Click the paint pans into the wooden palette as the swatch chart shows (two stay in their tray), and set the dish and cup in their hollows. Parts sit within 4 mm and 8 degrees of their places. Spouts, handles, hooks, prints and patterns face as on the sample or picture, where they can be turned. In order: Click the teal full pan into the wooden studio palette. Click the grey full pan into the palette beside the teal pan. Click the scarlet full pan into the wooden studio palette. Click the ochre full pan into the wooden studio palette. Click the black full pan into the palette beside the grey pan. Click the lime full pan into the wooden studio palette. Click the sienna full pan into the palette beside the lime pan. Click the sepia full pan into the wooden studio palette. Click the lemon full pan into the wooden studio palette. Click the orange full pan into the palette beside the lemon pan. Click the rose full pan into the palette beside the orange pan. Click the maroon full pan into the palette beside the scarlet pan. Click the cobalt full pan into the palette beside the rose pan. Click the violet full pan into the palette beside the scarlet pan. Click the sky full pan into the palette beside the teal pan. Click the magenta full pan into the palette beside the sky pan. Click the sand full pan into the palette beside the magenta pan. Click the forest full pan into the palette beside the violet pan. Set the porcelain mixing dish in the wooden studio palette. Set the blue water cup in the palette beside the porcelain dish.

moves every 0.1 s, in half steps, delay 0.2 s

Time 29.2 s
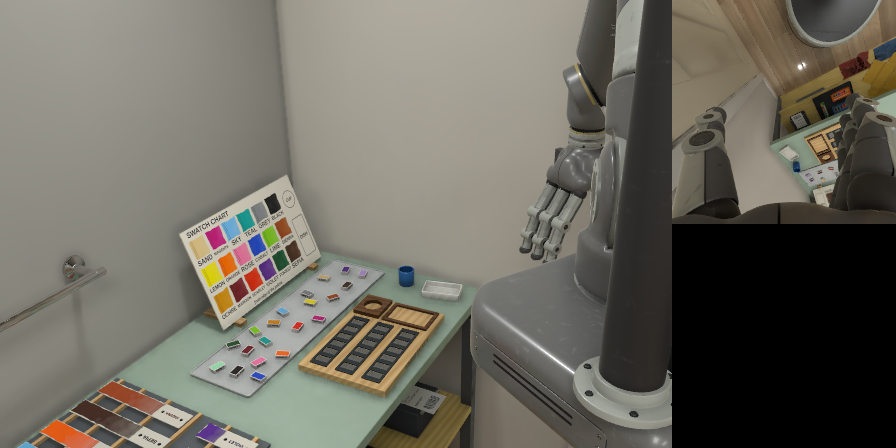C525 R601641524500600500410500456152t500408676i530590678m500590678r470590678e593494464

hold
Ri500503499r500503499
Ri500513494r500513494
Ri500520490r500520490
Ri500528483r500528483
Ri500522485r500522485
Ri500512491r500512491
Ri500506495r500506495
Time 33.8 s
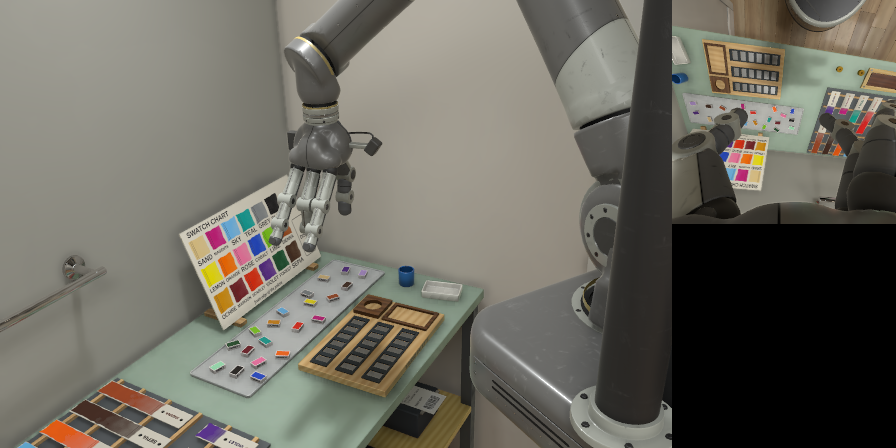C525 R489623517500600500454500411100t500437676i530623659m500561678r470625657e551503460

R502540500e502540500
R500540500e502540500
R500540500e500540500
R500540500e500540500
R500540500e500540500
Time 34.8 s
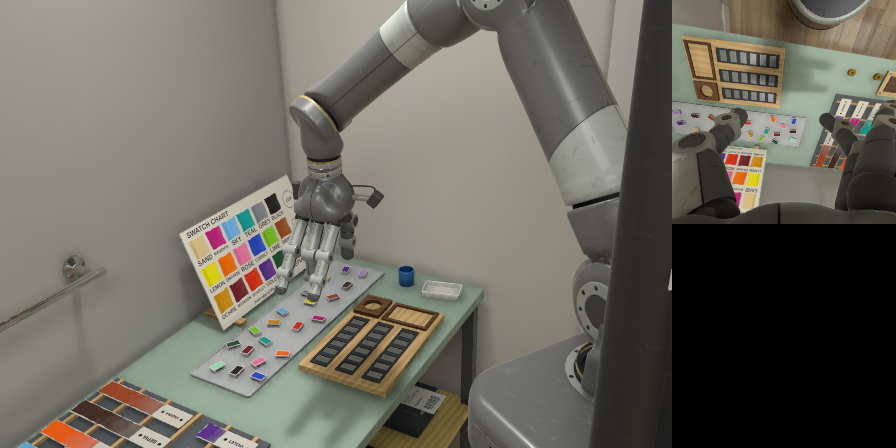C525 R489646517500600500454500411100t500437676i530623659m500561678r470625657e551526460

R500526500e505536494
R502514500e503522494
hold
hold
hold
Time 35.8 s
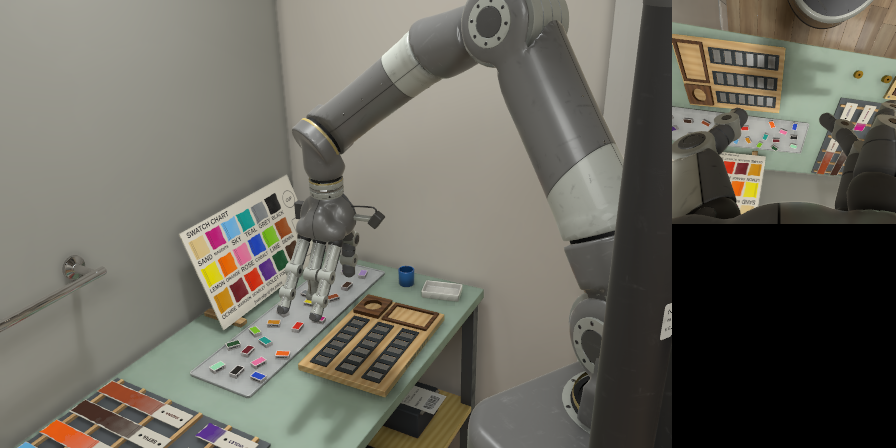C525 R490654517500600500454500411100t500437676i530623659m500561678r470625657e552535459

B513499451
R504502504 B515499440
B516499438
B515499441
B513499449
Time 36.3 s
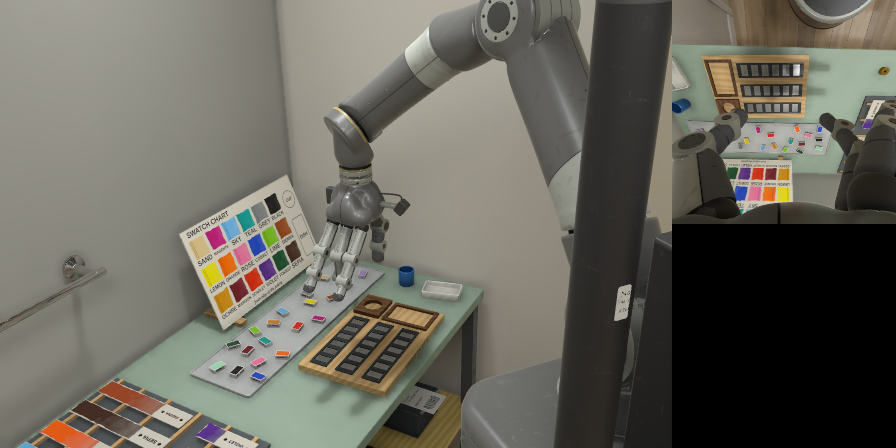C525 R506654535501600500442501418100t500437676i530623659m500561678r470625657e559535468

B509500463
R498498498 B505500481
Ri500503497 B506500497
R495500497 B517500509
B532500518
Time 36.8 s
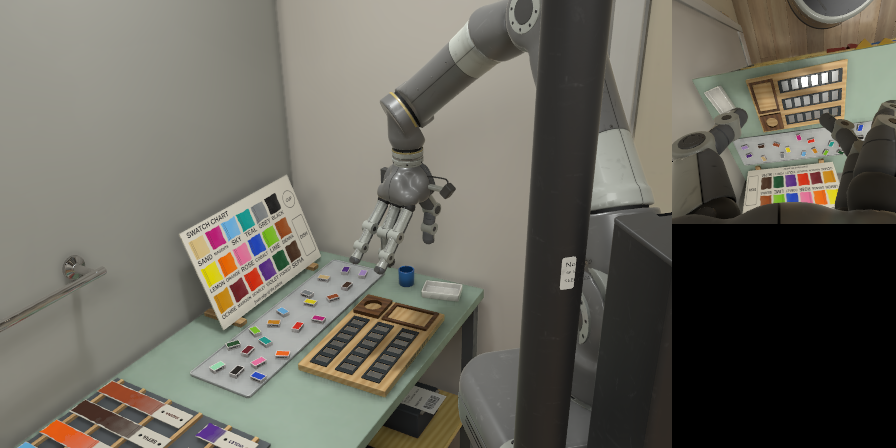C525 R528654552500600500429500429100t500437676i530623659m500561678r470625657e569535477

R499504506 B545501524
R499502504 B552501528
B554501528
B550501526
B541501522
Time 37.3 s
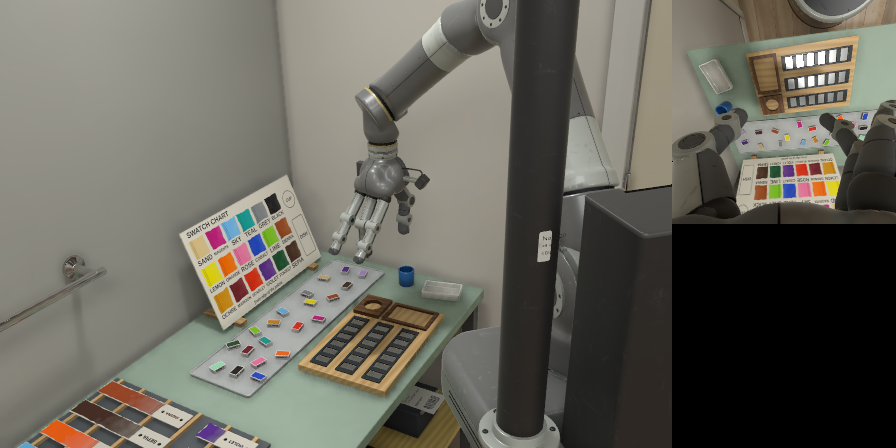C525 R514654566500600500434500424100t500437676i530622659m500561678r470625657e561535494

B528500514
B512500506
R504498498
hold
hold
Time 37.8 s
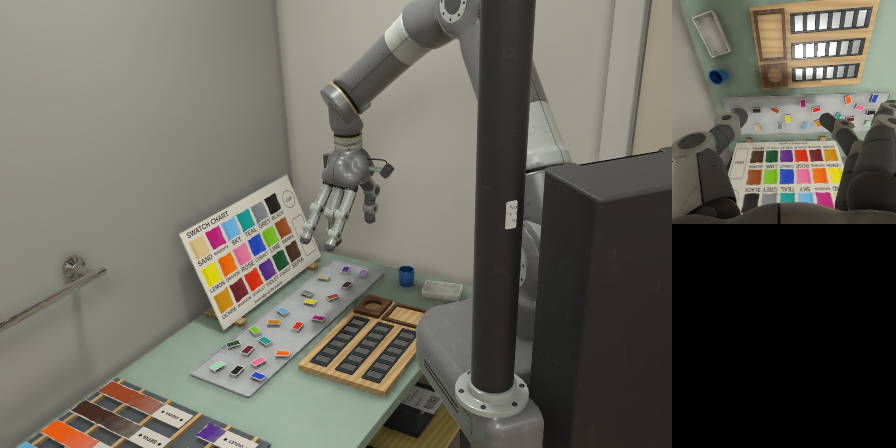C525 R500655580501600500440500420100t500437676i530622659m500561678r470625657e552535511

hold
hold
hold
hold
R492500501502500502500t500503500i500502498m500497500
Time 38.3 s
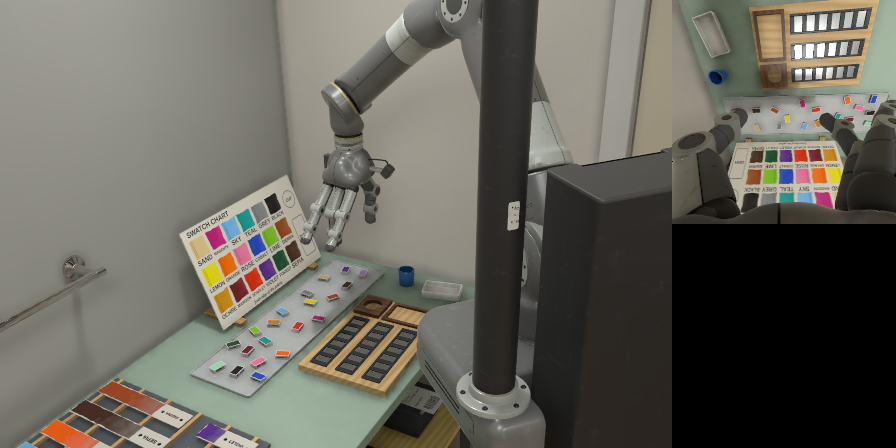C525 R500654579500600500440500420100t500437676i530622659m500561678r470625657e552535511

R480500501502498504500t500512500m500489500
R456500503507496510500m500489500
R432504508511496515500i500503497m500488499
R418516507513496517500t500505500m500488492
R412534508513494519500t500505499m500495497
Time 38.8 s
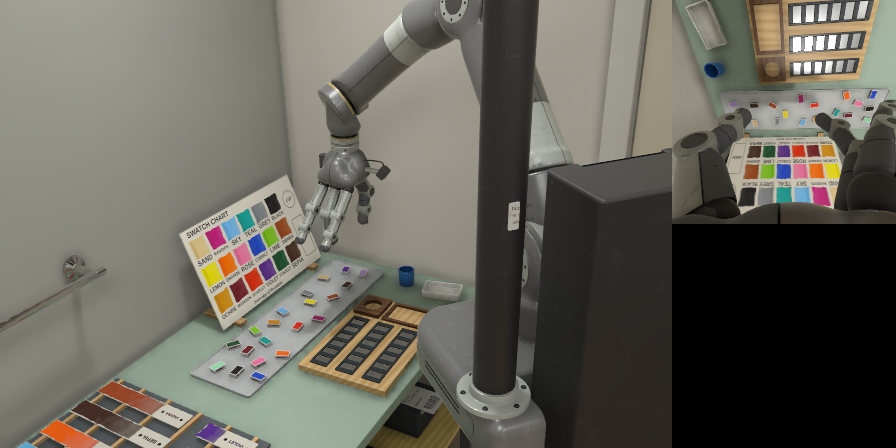C525 R495654580497600503441500419084t500445676i530621660m500553678r470625657e551536511

R412558510513494519500t500507493m500497496
R414578510513494521500t500510499i500502498m500487497r500497503
R420586507511496519500t500503496i500504496m500498496r500499500
R432580506511496517500t500506499i500503497m500493498r500499501
R456558505509496511500t500516495i500501499m500481494r500497503
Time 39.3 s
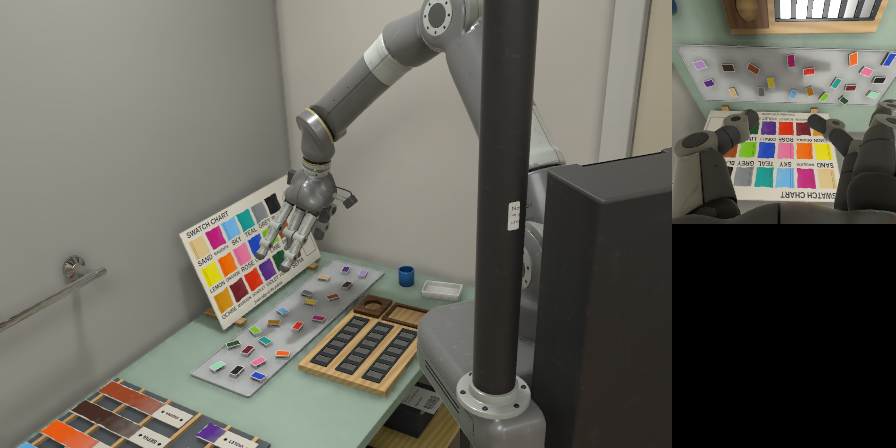C525 R472666583480597514445500417062t500455673i530621661m500540672r470625657e545542518

R482534501504498506500t500501497i500504496m500501500r500503497
R496516500t500506498i500502498m500493497r500500499
Rt500492498i500505496m500515502r500503497
hold
hold
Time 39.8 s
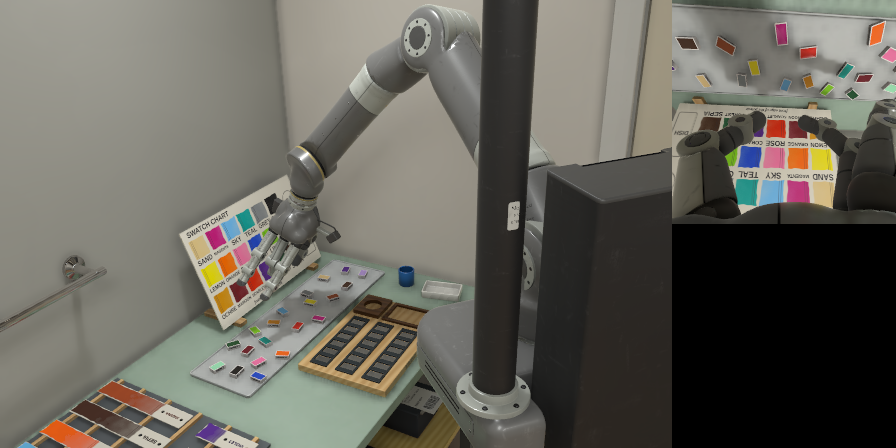C525 R461680584472594518446500416043t500463669i530619662m500530669r470622659e539550523

R498498494498502500500t500498497i500504496m500500494
R493498486496504498500t500510490m500490490
R484500469491510493500t500511491m500489491
R475502452485514487500m500490496
R470514442483516485500
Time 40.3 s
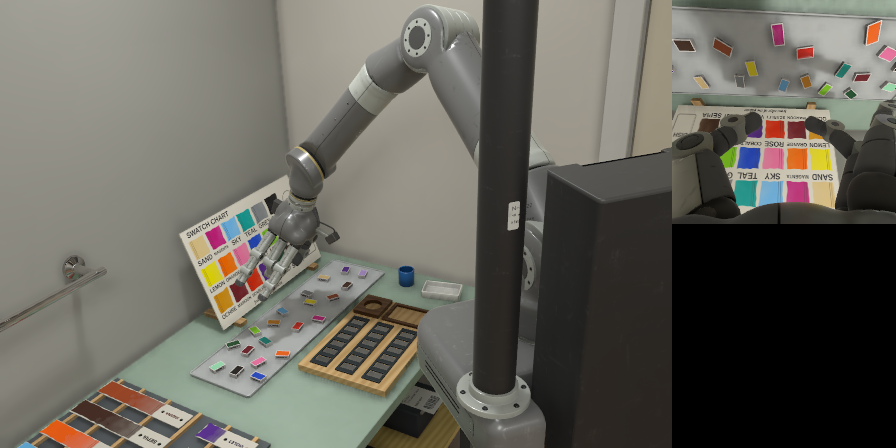C525 R461680582472595517445499416051t500461665i530621660m500535664r470625657e538550523

R470532440481518487500t500502499m500495500
R468556438479518487500t500502501m500495500
R470576440479518487500t500503501m500495500
R472586446481514489500t500507501
R477580455484512493500t500507498i500503497m500493496r500498502
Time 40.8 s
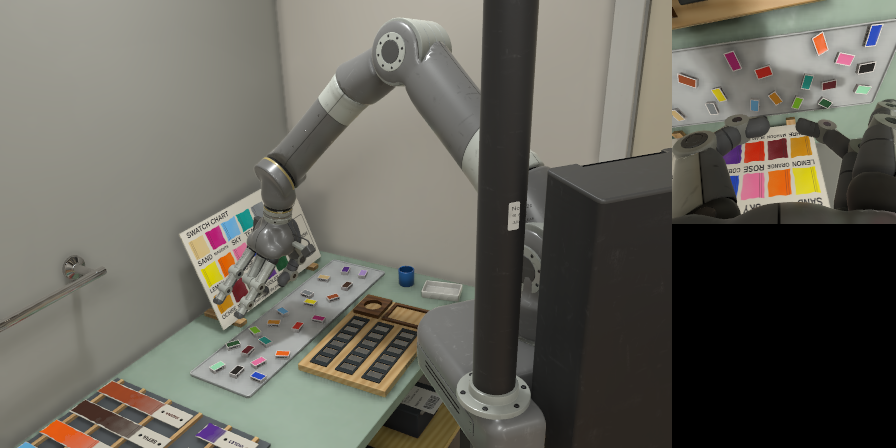C525 R453687567485599504432493427030t500470657i530620661m500524660r470625657e525555520

R486558471490508495500t500502500i500504496m500499500r500501500
R495534486496504498500t500502499i500504496m500494498r500499501
Rt500507497i500501499m500487494r500495504
R502502498t500501500i500505495m500499500r500499500
R500500500t500500501i500505496m500506503r500505496
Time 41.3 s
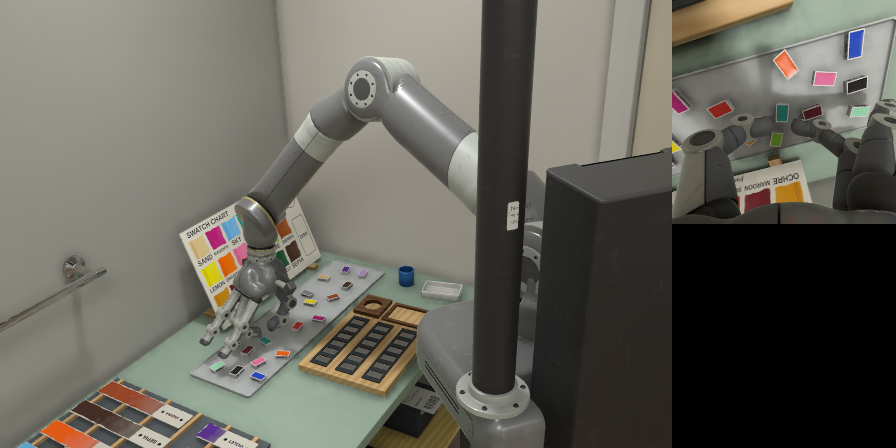C525 R448705556492599493425490435019t500476657i530619662m500518659r470625657e515569523

Ri500505496r500509492
R500502500i500505496
R500512500i500504496r500503497
R500522500m500501500
R500522500i500503497r500501499
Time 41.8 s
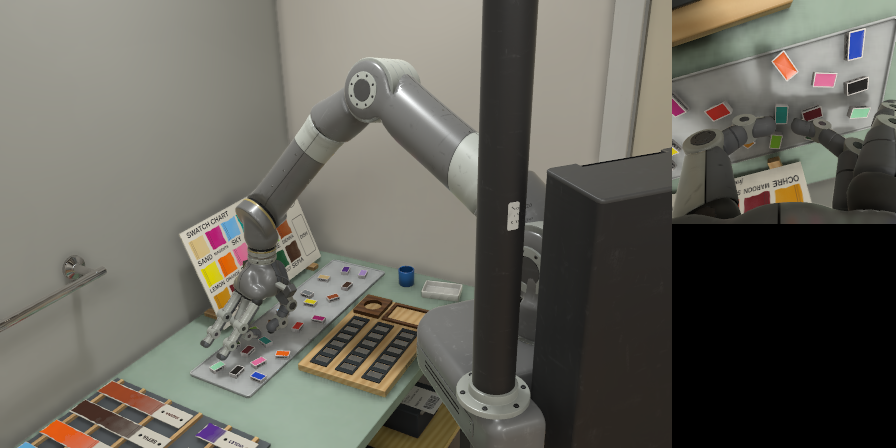C525 R448706556492599493425490435018t500478658i530622660m500519660r470623658e515569523

R500516500t500505500i500503497m500496500r500502498
R500508500m500495500
Rt500505500m500495500
Rt500504500m500495500
Rt500500499i500503497m500497498r500502498
